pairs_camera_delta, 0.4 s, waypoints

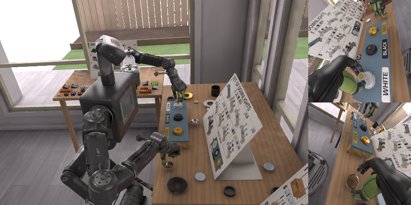R 66 270 1220, 7 85 52, 48 -48 73, 54, tips 15 12 125, 24 81 125, 6 82 126, -10 40 66, -21 39 59. L 144 -19 1583, 9 84 53, -51 -42 75, 21, tips 15 -30 124, 24 -67 125, 6 -65 125, -10 -43 56, -22 -42 51. Base. Camera 1752, -8 -85 -52

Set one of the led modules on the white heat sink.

R: position x=+0 y=+0 z=+0 rotation rx=-0.1 ry=+0.1 rz=+0.1 grip=+1 thumb thumb_x=+0 thumb_y=+0 thumb_z=+0 index index_x=+0 index_y=+1 index_z=+0 middle middle_x=+0 middle_y=+0 middle_z=+0 ring ring_x=+0 ring_y=+0 ring_z=+0 little little_x=+0 little_y=+0 little_z=-1 | L: position x=+1 y=+5 z=+5 grip=-14 thumb thumb_x=+1 thumb_y=-10 thumb_z=-3 index index_x=-1 index_y=+5 index_z=-1 middle middle_x=+0 middle_y=+4 middle_z=-1 ring ring_x=+0 ring_y=+0 ring_z=+0 little little_x=+1 little_y=+1 little_z=+1 | base forward=+0 left=+0 turn_left=+0.0
